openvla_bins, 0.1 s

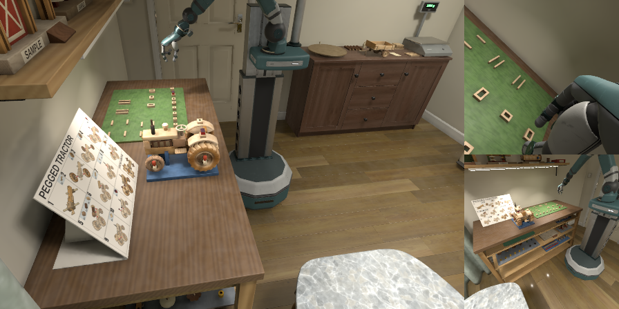R -325 -501 1490, -4 80 59, -98 8 -18, 12, tips 15 28 124, 15 66 126, 7 43 74. Base. Camera 1560, 4 -80 -59

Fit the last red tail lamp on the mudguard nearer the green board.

128 128 128 128 128 128 31 128 128 128 128 128 128 128 128 128 124 128 128
